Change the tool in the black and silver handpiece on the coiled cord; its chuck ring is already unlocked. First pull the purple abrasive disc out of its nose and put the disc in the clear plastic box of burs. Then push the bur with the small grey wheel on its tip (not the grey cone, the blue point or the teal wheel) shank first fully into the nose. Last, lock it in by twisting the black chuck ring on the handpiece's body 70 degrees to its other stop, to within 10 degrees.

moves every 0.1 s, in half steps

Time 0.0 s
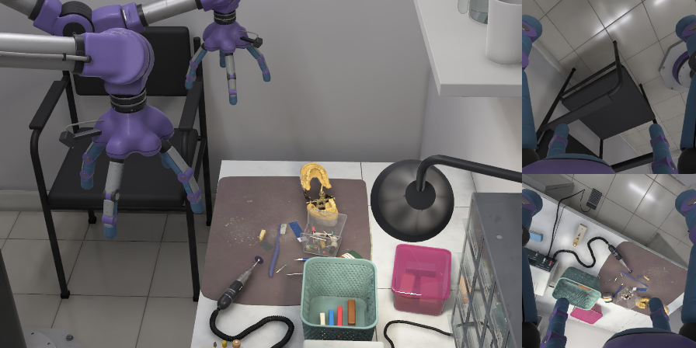C534 R446706537500600500533500594195t500390679i609500679m500609679r391500679 L473763748500600500517500401195t500610679i610500679m500390679r390500679

Rt500501500i498500500m500498500r502500500
Rt500506501i491500502m500491502r509500502
Rt500530508i481500505m500488503r519500505
Rt500530508i481500505m500488503r519500505
Rt500530506i481500504m500490502r519500504
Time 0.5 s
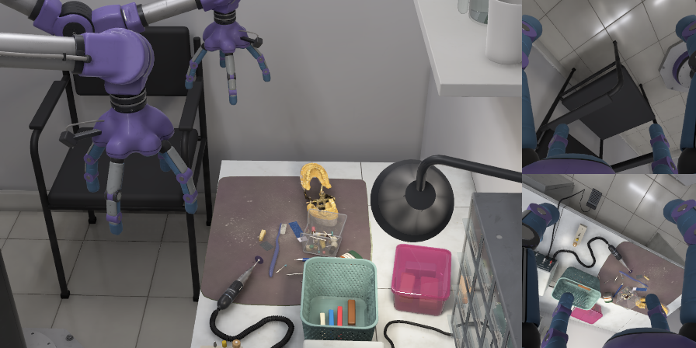C534 R446706537500600500533500594164t500415686i593500683m500598682r407500683 L473763748500600500517500401195t500610679i610500679m500390679r390500679

Rt500534500i481500503m500492501r519500503
Rt500538495i481500502m500494500r519500502
Rt500538491i481500501m500494500r519500501
Rt500536486i481500499m500494499r519500499
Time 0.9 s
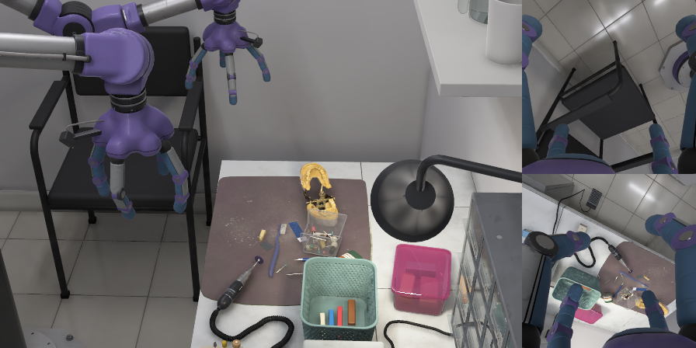C534 R446706537500600500533500594110t500460683i571500686m500589682r429500686 L473763748500600500517500401195t500610679i610500679m500390679r390500679

Rt500533482i481500498m500494499r519500498
Rt500528483i481500497m500494499r519500497
Rt500522487i481500497m500494499r519500497
Rt500518489i482500496m500494499r518500496
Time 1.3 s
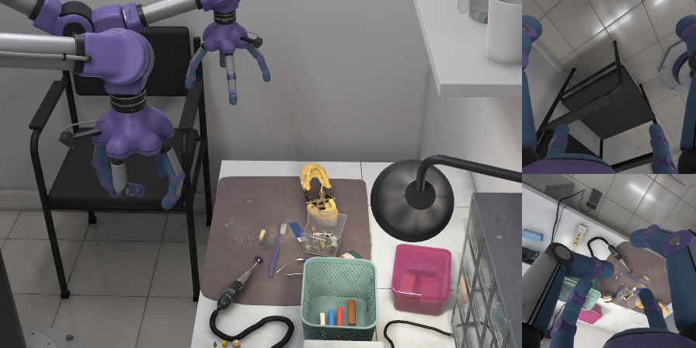C534 R446706537500600500533500594063t500498662i547500683m500581681r453500683 L473763748500600500517500401195t500610679i610500679m500390679r390500679

Rt500517489i485500496m500494499r515500496
Rt500518481m500494499
R502502500t500519477m500495498
R502506500500498498500t500517478i498500499r502500499
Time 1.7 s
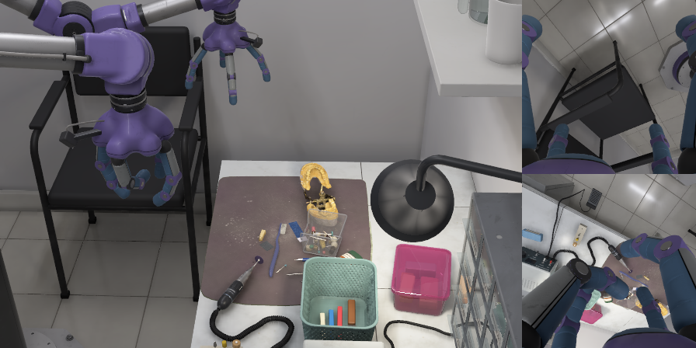C534 R447707537500600500533500594032t500522642i533500680m500574680r467500679 L473763748500600500517500401195t500610679i610500679m500390679r390500679

R504510500500496498500t500511482
R506514499500494498500t500506488
R510516499500494498500t500502492
R510520499500492496500t500501496
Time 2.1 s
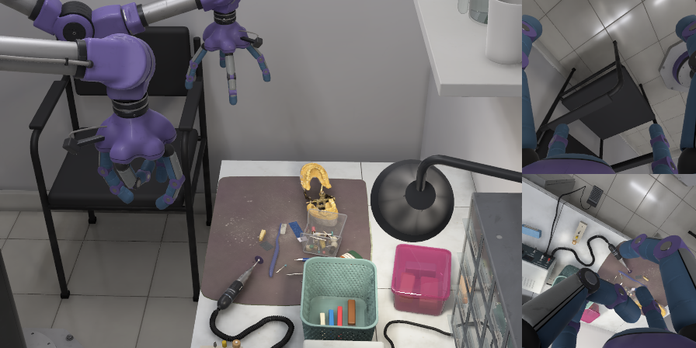C534 R448709537502600500530500595019t500534623i532500679m500572679r468500679 L473763748500600500517500401195t500610679i610500679m500390679r390500679

R512524497497490494500
R512528499497490494500t500500501
R514532500499488494500t500500501
R516536500499486494500
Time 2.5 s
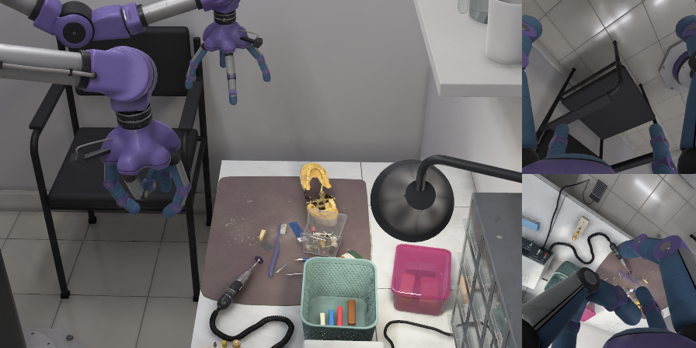C534 R451715537505600499522500598019t500534622i532500679m500572679r468500679 L473763748500600500517500401195t500610679i610500679m500390679r390500679

R516538498499484492500
R516540500499484490500
R516544500499482490500
R518548502499482490500
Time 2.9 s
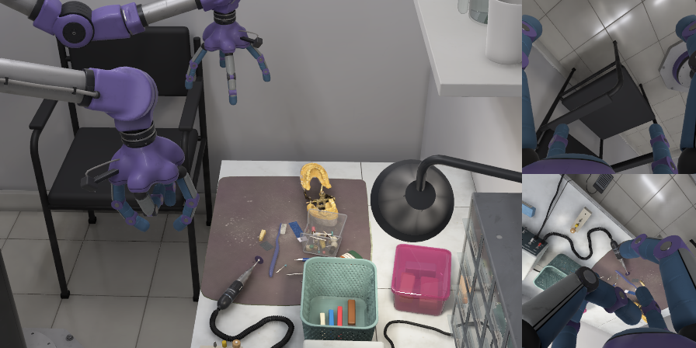C534 R454724537511599499510500600019t500534622i532500679m500572679r468500679 L473763748500600500517500401195t500610679i610500679m500390679r390500679

R519550504499480490500
R517550506501478488500
R515550510501478488500
R514550515505478487500
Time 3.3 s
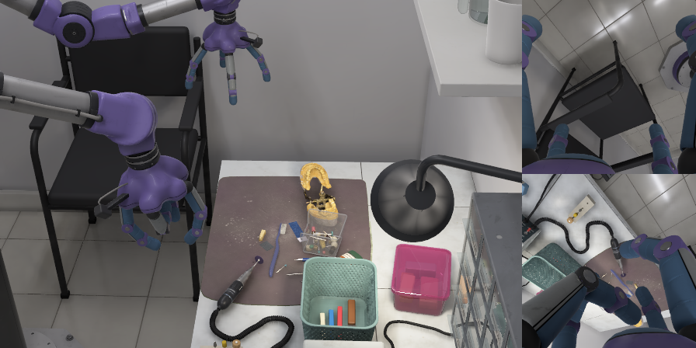C534 R458735538519598502494499600019t500534622i532500679m500572679r468500679 L473763748500600500517500401195t500610679i610500679m500390679r390500679

R517546524506480485500
R516540534512480483500
R518528548518482482500
R521512560526486477500
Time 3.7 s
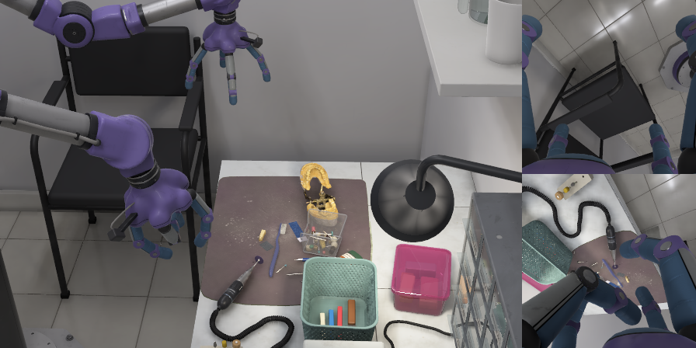C534 R462743546529595513479493597019t500534622i532500679m500572679r468500679 L473763748500600500517500401195t500610679i610500679m500390679r390500679

R526494571533490474500
R533476577537494472500
R537460574539498471500
R540448570539502469500
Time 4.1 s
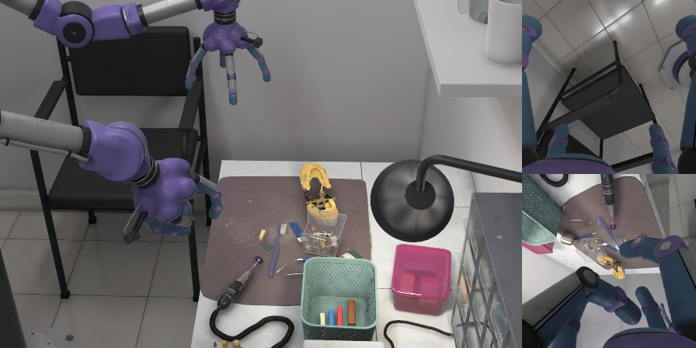C534 R469739562545581537471474592019t500534622i532500679m500572679r468500679 L473763748500600500517500401195t500610679i610500679m500390679r390500679

R541438560539506467500
R544432551539508467500
R543428541537512468500
R544426529535516468500
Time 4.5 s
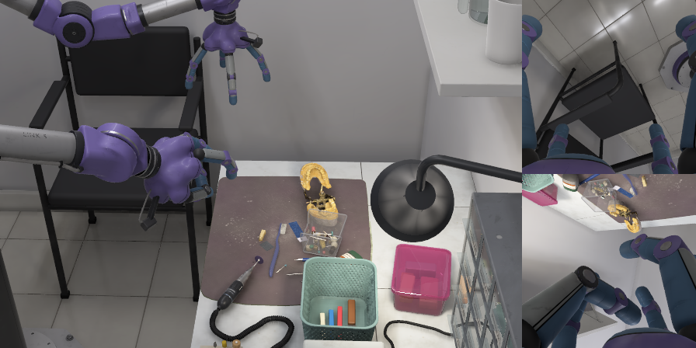C534 R479724573563557552469458585019t500534622i532500679m500572679r468500679 L473763748500600500517500401195t500610679i610500679m500390679r390500679

R542424517535520468500
R541428505533522470500
R538432496529526472500
R534436484527528475500
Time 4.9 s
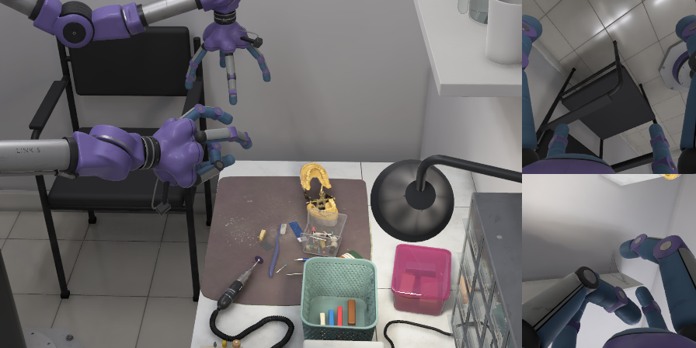C534 R488708575581531550472446579019t500534622i532500679m500572679r468500679 L473763748500600500517500401195t500610679i610500679m500390679r390500679

R531444474526530479500
R526454467524534483500
R522466461521536490500
R518478460519534494500
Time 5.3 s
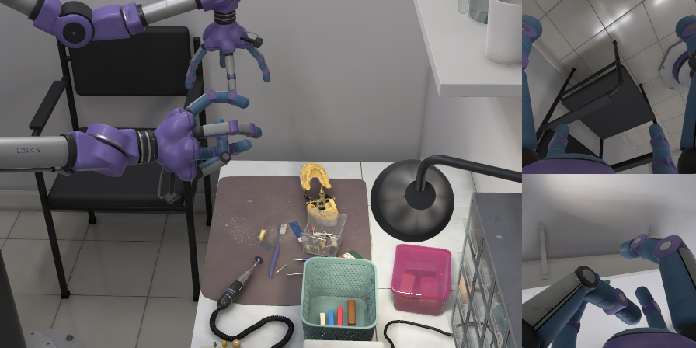C534 R494698567594514532484436575019t500534622i532500679m500572679r468500679 L473763748500600500517500401195t500610679i610500679m500390679r390500679

R514492460518534498500
R508502461516534502500
R502512464515532508500
R496520468514530515500
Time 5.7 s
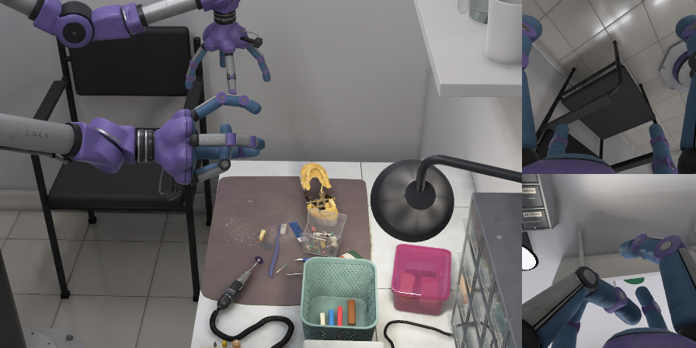C534 R496698558599512511501427568019t500534622i532500679m500572679r468500679 L473763748500600500517500401195t500610679i610500679m500390679r390500679

R495528474514528518500
R494534481514524520500
R490540487513520523500
R488544487511518527500
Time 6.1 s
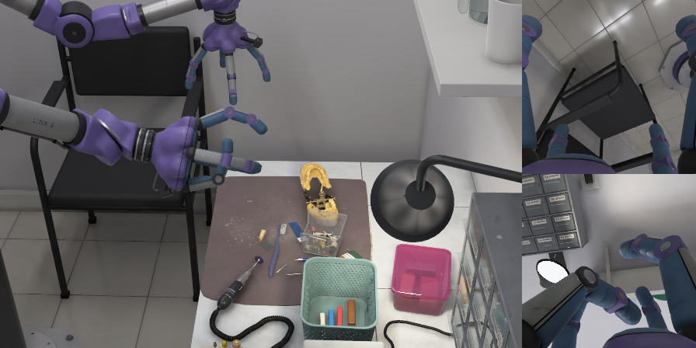C534 R494705553597526496523422558019t500534622i532500679m500572679r468500679 L473763748500600500517500401195t500610679i610500679m500390679r390500679

R490552485508518531500
R492560481502516534500
R491564477498512534500
R491566473494510535500
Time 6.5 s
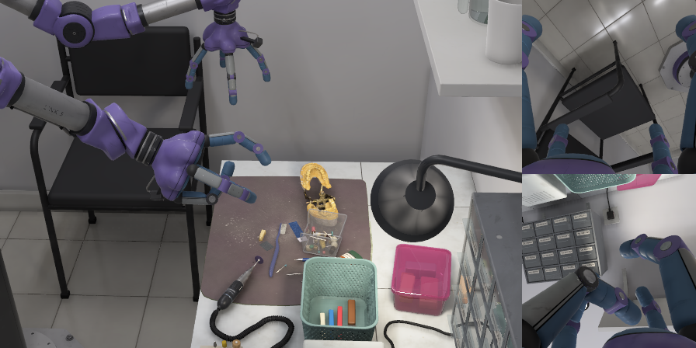C534 R492719548587547487547429552019t500534622i532500679m500572679r468500679 L473763748500600500517500401195t500610679i610500679m500390679r390500679

R491568473492506537500
R490570479492502539500
R486570485494498539500
R485566494494494537500
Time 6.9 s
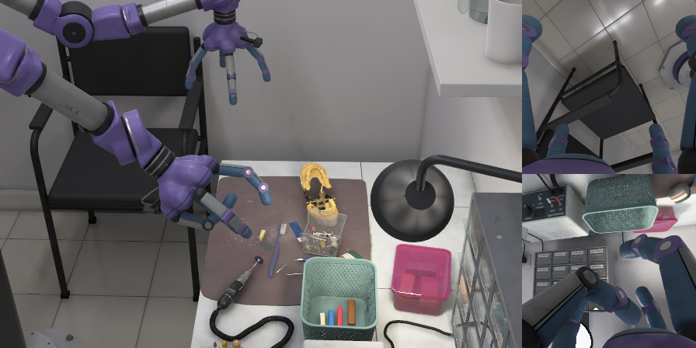C534 R489734543571568482564447555019t500534622i532500679m500572679r468500679 L473763748500600500517500401195t500610679i610500679m500390679r390500679

R486564502494492537500
R489562507498488536500
R493560513502486536500
R500554516504484534500
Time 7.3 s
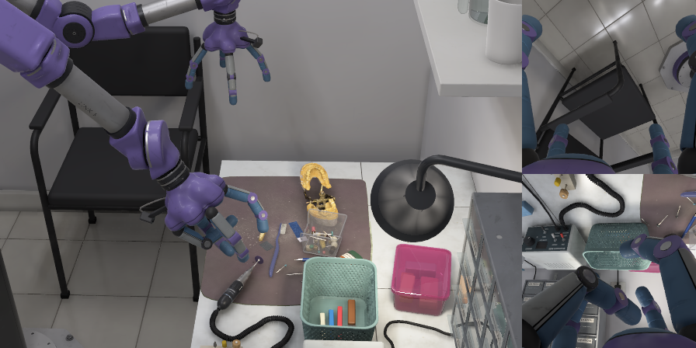C534 R486748544553584486571465562019t500534622i532500679m500572679r468500679 L473763748500600500517500401195t500610679i610500679m500390679r390500679

R502548520505484530500
R505544526507482527500
R506544532509480525500
R507542540509478525500
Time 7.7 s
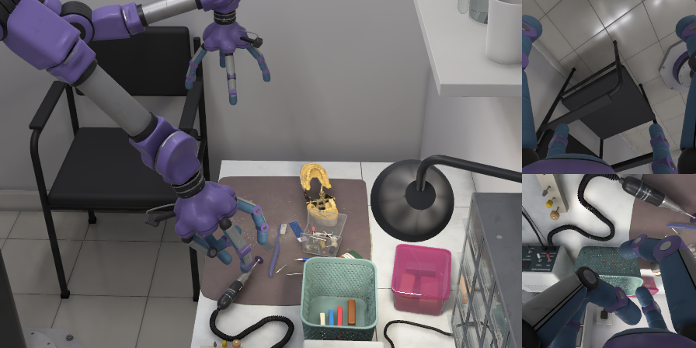C534 R486756548539592493570475567019t500534622i532500679m500572679r468500679 L473763748500600500517500401195t500610679i610500679m500390679r390500679

R507540545511476525500
R508536551513474525500
R508532555515474522500
R507526558514474518500
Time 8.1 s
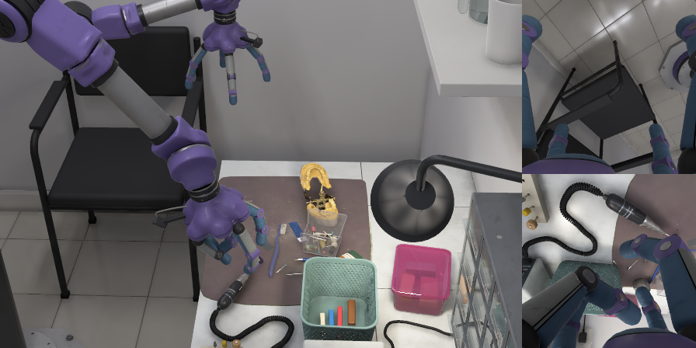C534 R486763556527596503563480576019t500534622i532500679m500572679r468500679 L473763748500600500517500401195t500610679i610500679m500390679r390500679

R505518546512478517500
R508514537512482519500
R517514538513482525500
R519518546515480528500
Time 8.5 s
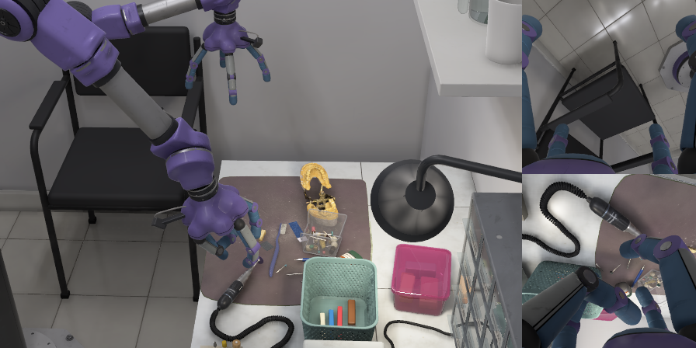C534 R485765561528596507555478581019t500534622i532500679m500572679r468500679 L473763748500600500517500401195t500610679i610500679m500390679r390500679

R520518550516478532500
R526518549516478536500
R531520545517482540500
R537518542517484542500
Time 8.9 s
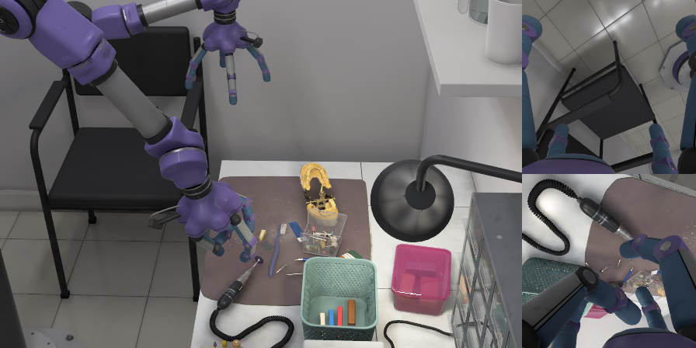C534 R483765565530595509549477584019t500534622i532500679m500572679r468500679 L473763748500600500517500401195t500610679i610500679m500390679r390500679

R535520544517482544500
R536520546
hold
hold
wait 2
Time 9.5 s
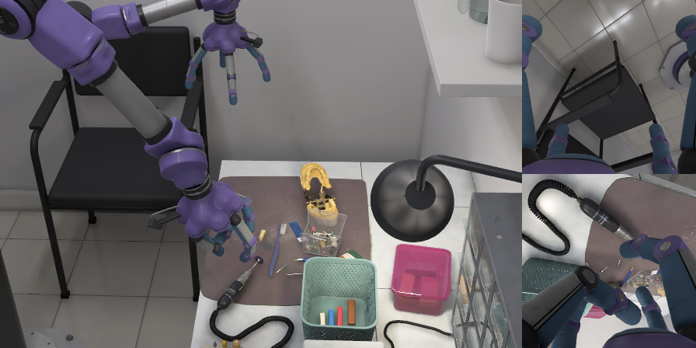C534 R483765565530595509549477584019t500534622i532500679m500572679r468500679 L473763748500600500517500401195t500610679i610500679m500390679r390500679

hold
R535522542
R532524535519484544500
R527528521
R521532504521486544500
R512536483523488542500
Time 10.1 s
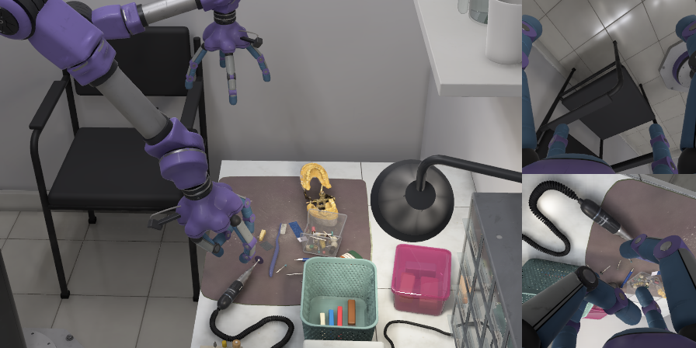C534 R482766564528596509548478585019t500534622i532500679m500572679r468500679 L473763748500600500517500401195t500610679i610500679m500390679r390500679

R510532465526494537500
R504526443528498535500
R494522432533498526500
R488512431537500520500
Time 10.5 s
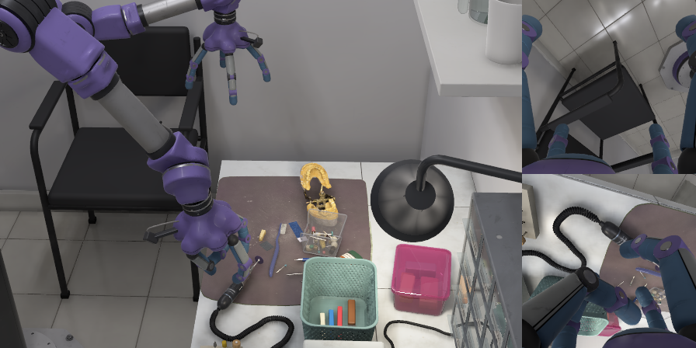C534 R479770553521598507552483583019t500534622i532500679m500572679r468500679 L473763748500600500517500401195t500610679i610500679m500390679r390500679

R486508427536500516500
R486506427532500514500
R484500427530500513500
R482494430525500511500
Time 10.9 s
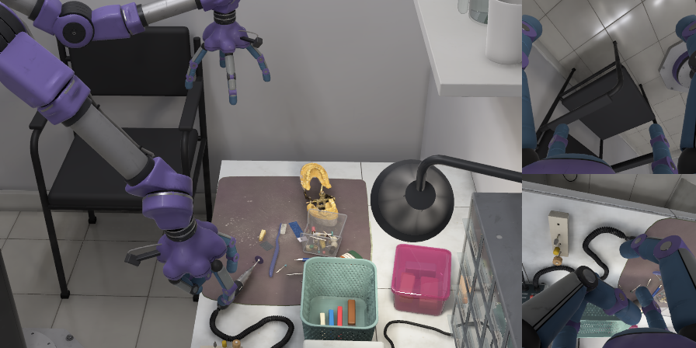C534 R472769538521597513557477579019t500534622i532500679m500572679r468500679 L473763748500600500517500401195t500610679i610500679m500390679r390500679

R484490433521500510500
R485486437517500508500
R486482445513500505500
R486480451510500503500
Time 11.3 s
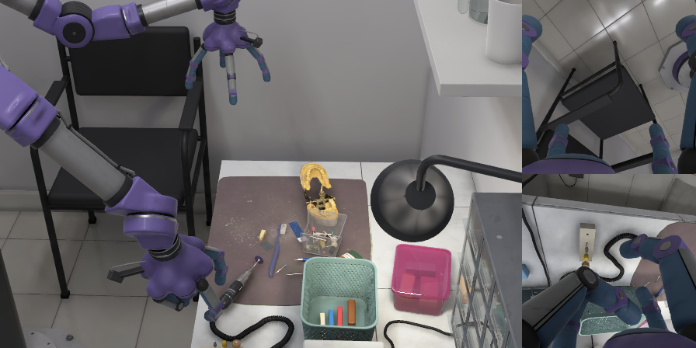C534 R467766525521596520558472576019t500534622i532500679m500572679r468500679 L473763748500600500517500401195t500610679i610500679m500390679r390500679

R485480459506502501500
R488478465
R489478471500502500500
R490482479
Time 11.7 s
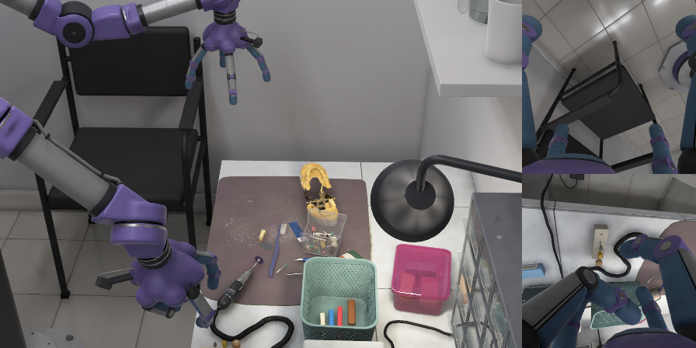C534 R465761517521595522559470575019t500534622i532500679m500572679r468500679 L473763748500600500517500401195t500610679i610500679m500390679r390500679

R492486485
R497488490500502498500
R499492494
R498498498500500500500
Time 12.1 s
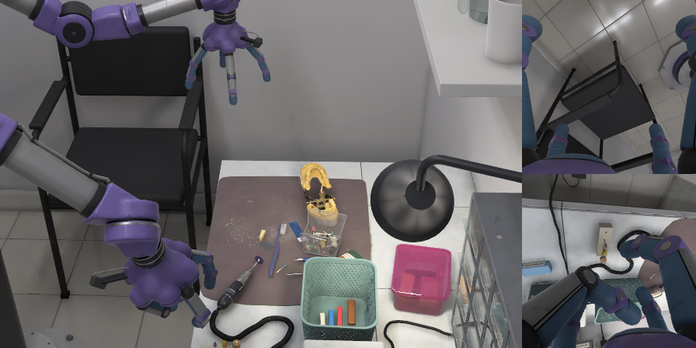C534 R463758515522595522560469574019t500534622i532500679m500572679r468500679 L473763748500600500517500401195t500610679i610500679m500390679r390500679

R500500500
hold
hold
R494466483
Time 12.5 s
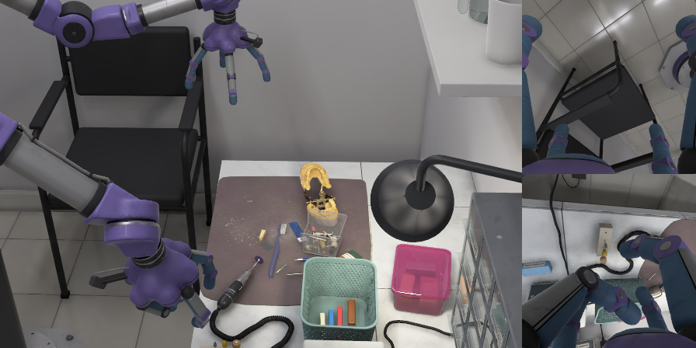C534 R463758515521595522560469574019t500534622i532500679m500572679r468500679 L473763748500600500517500401195t500610679i610500679m500390679r390500679

R490434467498498500500
R486426465
R487436471500498502500
R487444477500496502500
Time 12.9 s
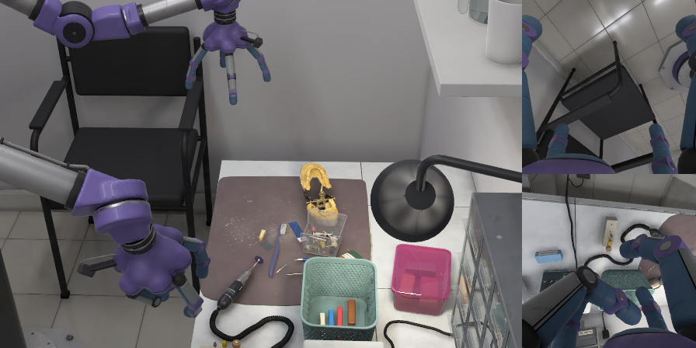C534 R461744508521595522559470575019t500534622i532500679m500572679r468500679 L473763748500600500517500401195t500610679i610500679m500390679r390500679

R488456481498496502500
R480510486
R473568489498498502500
R469600492
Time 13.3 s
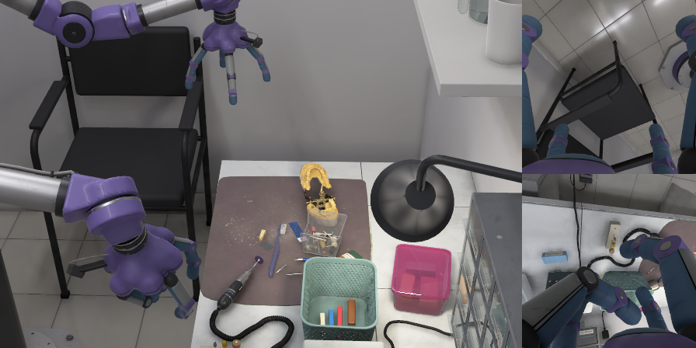C534 R457746505519596521558471577019t500534622i532500679m500572679r468500679 L473763748500600500517500401195t500610679i610500679m500390679r390500679

R465602492498498502500
R461598494498496500500
R459592497
R481556506498498500500
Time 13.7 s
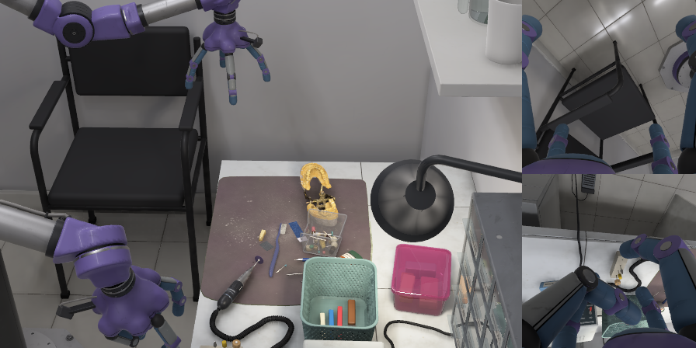C534 R449767503518596521556472578019t500534622i532500679m500572679r468500679 L473763748500600500517500401195t500610679i610500679m500390679r390500679

R506516515
R526496529500498500500
R535492538498498502500
R535492540498498502500
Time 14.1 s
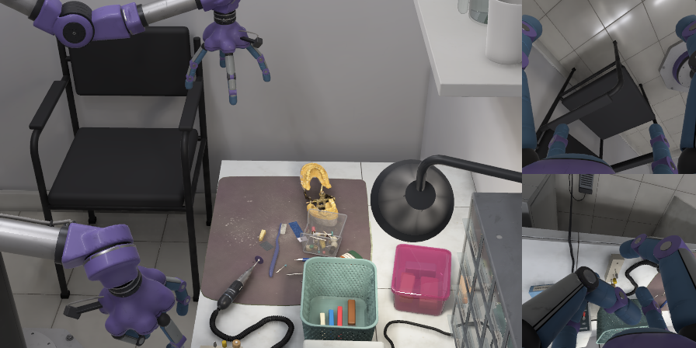C534 R452768509517596521555473579019t500534622i532500679m500572679r468500679 L473763748500600500517500401195t500610679i610500679m500390679r390500679

R523494526
hold
hold
hold
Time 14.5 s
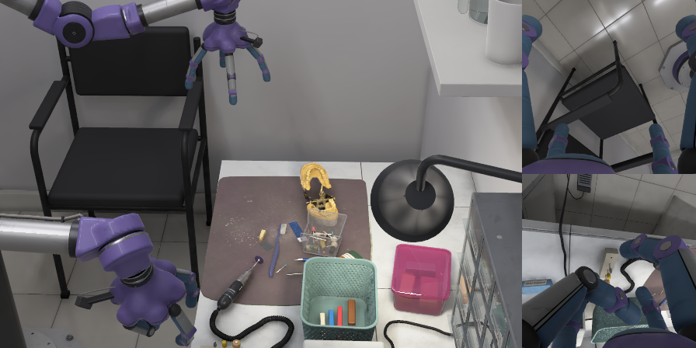C534 R455768512516596520555474579019t500534622i532500679m500572679r468500679 L473763748500600500517500401195t500610679i610500679m500390679r390500679

R506502513
R515502528500498500500
R528504551498496502500
R538504570496494502500
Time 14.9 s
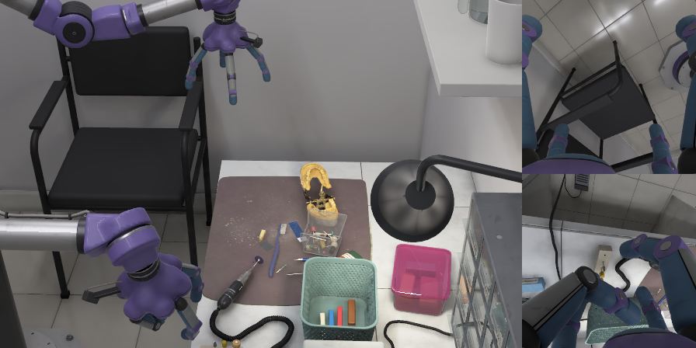C534 R458768518516597521554474580019t500534622i532500679m500572679r468500679 L473763748500600500517500401195t500610679i610500679m500390679r390500679

R546506585496492502500
R549506591496492502500
R551506595496494502500
R551506595496494502500
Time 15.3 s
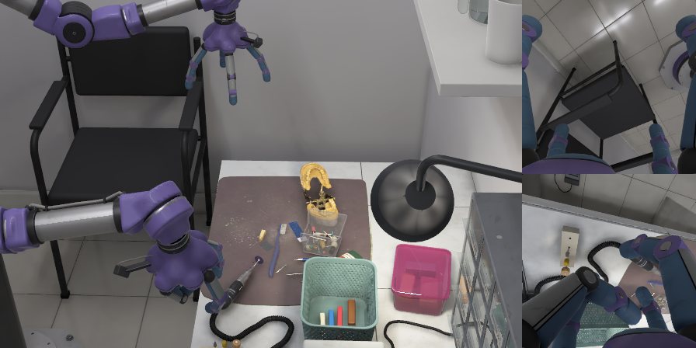C534 R468769537513597519550477584019t500534622i532500679m500572679r468500679 L473763748500600500517500401195t500610679i610500679m500390679r390500679

R549510591498494502500
R548512587498494502500
R546516585498496502500
R541520580
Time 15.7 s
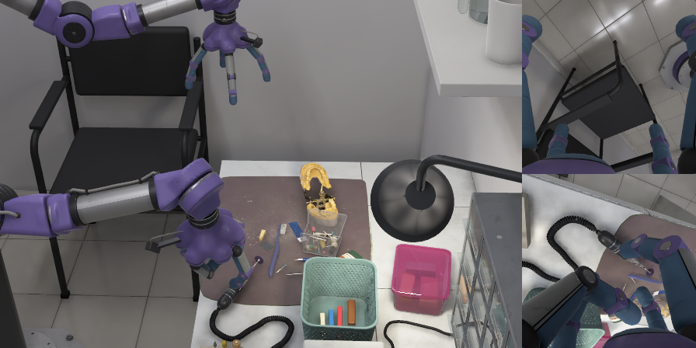C534 R479772556510598519547479586019t500534622i532500679m500572679r468500679 L473763748500600500517500401195t500610679i610500679m500390679r390500679

R536524570
R533522563
R526516547
R516510530
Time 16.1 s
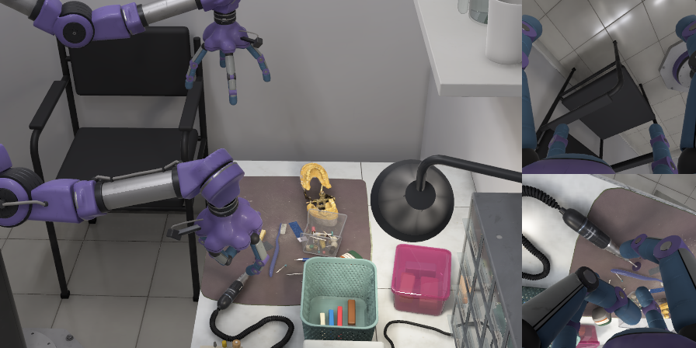C534 R486776569509598518547479586019t500534622i532500679m500572679r468500679 L473763748500600500517500401195t500610679i610500679m500390679r390500679

R506506513
R502502504
hold
hold
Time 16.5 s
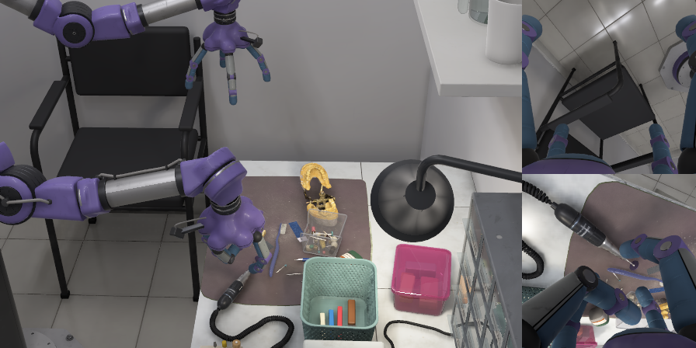C534 R487777571510598518547479586019t500534622i532500679m500572679r468500679 L473763748500600500517500401195t500610679i610500679m500390679r390500679

R500510500
R500522500500498500500
R500536500
R500546500
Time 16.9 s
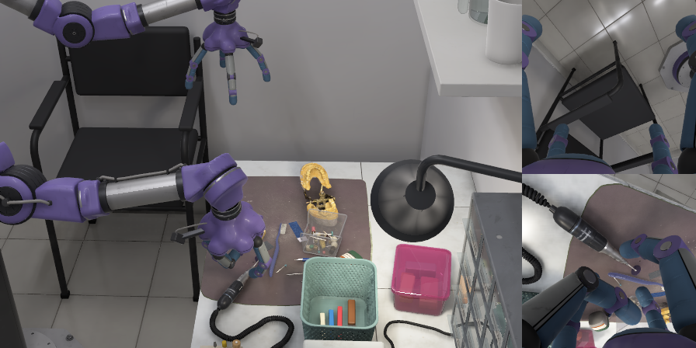C534 R487781571510598518546479586019t500534622i532500679m500572679r468500679 L473763748500600500517500401195t500610679i610500679m500390679r390500679

R500546500
R500536498
R500526498
R500520500
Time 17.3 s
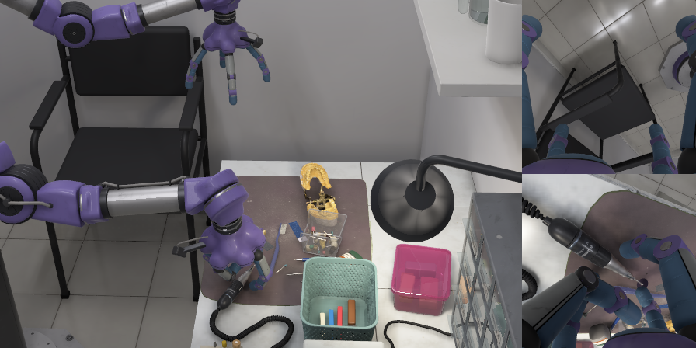C534 R487789571509598519546479586019t500534622i532500679m500572679r468500679 L473763748500600500517500401195t500610679i610500679m500390679r390500679

R500516500
R500512500
R500512500
R500514502r499500501
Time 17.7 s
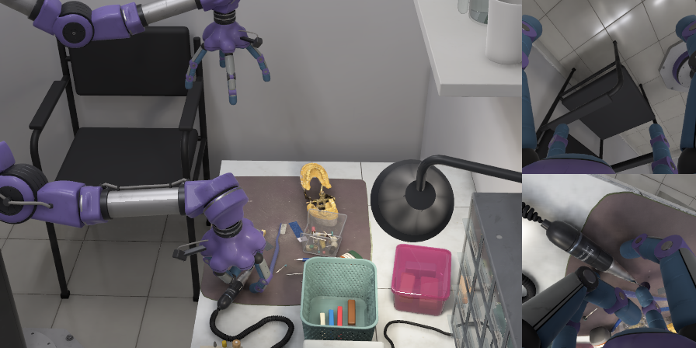C534 R487791571510598518546479586019t500534622i533500678m500572679r469500678 L473763748500600500517500401195t500610679i610500679m500390679r390500679

Ri499499501r498500501
Ri498499502r496500502
R498514500r495500503
Ri497500502r495500503
